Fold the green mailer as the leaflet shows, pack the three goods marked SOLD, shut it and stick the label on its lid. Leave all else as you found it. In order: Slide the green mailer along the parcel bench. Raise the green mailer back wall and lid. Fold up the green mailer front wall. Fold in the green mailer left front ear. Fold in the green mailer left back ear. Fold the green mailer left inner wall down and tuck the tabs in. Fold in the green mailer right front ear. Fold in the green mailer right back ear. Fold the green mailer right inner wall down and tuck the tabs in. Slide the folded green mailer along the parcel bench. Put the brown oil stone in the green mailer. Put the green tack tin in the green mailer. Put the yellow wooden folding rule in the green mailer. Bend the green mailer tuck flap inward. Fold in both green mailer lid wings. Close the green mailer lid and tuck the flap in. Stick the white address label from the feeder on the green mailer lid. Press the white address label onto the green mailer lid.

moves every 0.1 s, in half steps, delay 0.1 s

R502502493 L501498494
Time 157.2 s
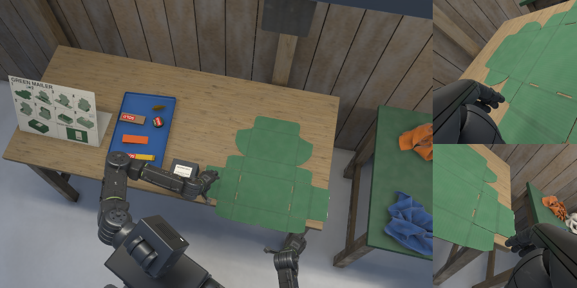C564 R563912337501600501557499582081t513490603i518589604m503590605r489590602l476588586e557867235 L482913401502600501443503418080t513510603i518411604m503410605r489410602l476412586e400856394

R504518492 L502510496
R504528492e490554544 L502520496e460500497
R501542492e490570544 L501538494e460518497
R501560492e490586544 L501556494e463534497
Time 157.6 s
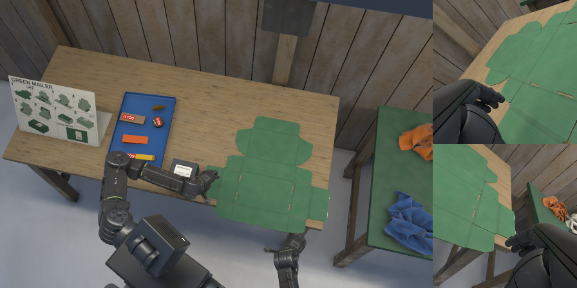C564 R563914337501600500557499582081t513490603i518589604m503590605r489590602l476588586e557867236 L482915401502600501442502418080t513510603i518411604m503410605r489410602l476412586e399856394

R502568493e490592544 L504566495e463542497
R505572494e489594543 L505568496e465544496
R505566494e489592543 L505564496e463542497
R505562494e491590542 L504560495e462540498
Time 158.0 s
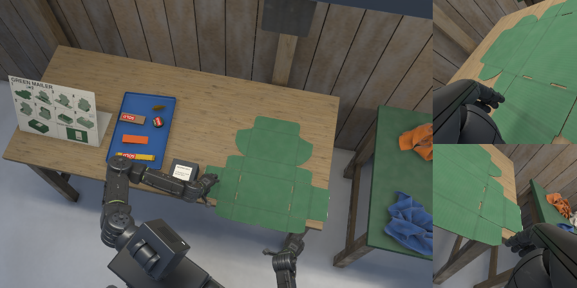C564 R563924337501600500558499582081t513490603i518589604m503590605r489590602l476588586e556876236 L482925401502600501442502418080t513510603i518411604m503410605r489410602l476412586e399865393

R504558495e494588542 L502556496e462538498
R502550493e496586542 L502546496e460534500
R502536493e496572542 L502532496e461520501
hold
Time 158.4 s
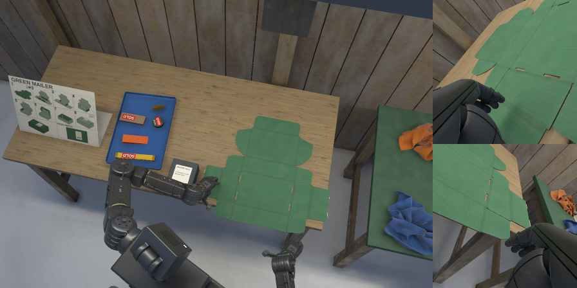C564 R563933337501600500558499582081t513490603i518589604m503590605r489590602l476588586e556885236 L482933401502600501442502418080t513510603i518411604m503410605r489410602l476412586e399874393

hold
hold
hold
B500499501
B502494505
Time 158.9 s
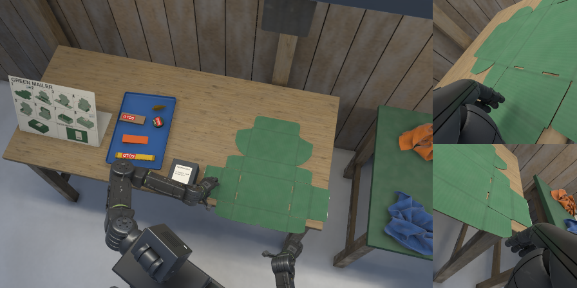C564 R563933337501600500558499582081t513490603i518589604m503590605r489590602l476588586e557888236 L482934401502600501442502418080t513510603i518411604m503410605r489410602l476412586e399876394

B505485511
B509476518
B512468524
B516460530
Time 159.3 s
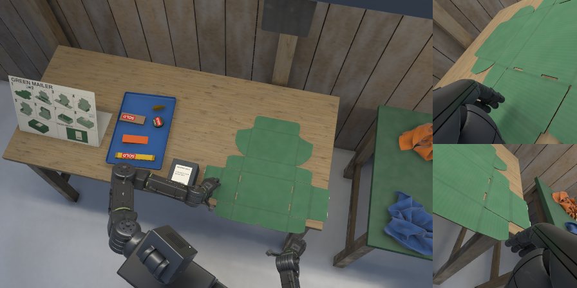C564 R568934339501600500554499584081t513490603i518589604m503590605r489590602l476588586e563888237 L485934400502600501446502416080t513510603i518411604m503410605r489410602l476412586e402876391

B519453536
B521448541
L491498492 B523443544
B525438547
